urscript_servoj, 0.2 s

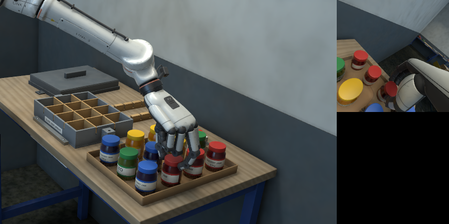R joints 26 23 92 -49 45 51, 648 -359 85, 1 -2 -100, 44 -90 3, 48, tips 21 31 176, 34 101 177, 9 100 178, -14 57 94, -30 55 85. Torso joints 401. Base. Camera 9 -1335 690, 49 79 -38, 87 -48 12
servoj([0.4475, 0.3983, 1.6130, -0.8626, 0.7907, 0.8873])
rq_move(166)
set_thumb([0.021, 0.031, 0.176])
set_index([0.034, 0.101, 0.177])
set_middle([0.009, 0.100, 0.178])
set_ring([-0.014, 0.057, 0.094])
set_little([-0.030, 0.055, 0.085])
set_torso([0.401])
set_base([0.000, 0.000, 0.0000])

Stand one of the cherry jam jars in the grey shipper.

rq_move(167)
set_thumb([0.021, 0.030, 0.176])
set_index([0.034, 0.097, 0.177])
set_middle([0.009, 0.101, 0.178])
